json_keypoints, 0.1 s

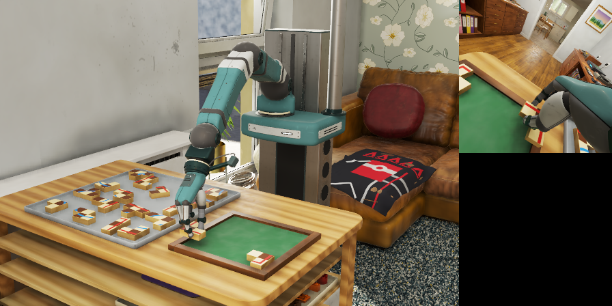R 784 211 56, 0 19 -98, 100 0 0, 14, tips 15 26 125, 15 67 126, 6 45 65. Base. Camera 1786 1024 610, -79 -56 -27, -58 82 0
{"arm": {"points": [784.7, 188.4, 173.4, 767.1, 210.9, 55.6, 801.2, 211.1, 55.5], "thumb": [15.2, 26.5, 124.6], "index": [15.3, 66.5, 125.6], "middle": [6.1, 44.6, 64.5]}, "base": [0.0, 0.0, 0.000]}

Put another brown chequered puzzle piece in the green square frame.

{"arm": {"points": [785.9, 190.0, 171.4, 776.1, 213.0, 53.6, 796.1, 213.1, 53.7], "thumb": [15.3, 34.0, 122.8], "index": [16.1, 59.4, 124.1], "middle": [6.0, 44.6, 64.5]}}
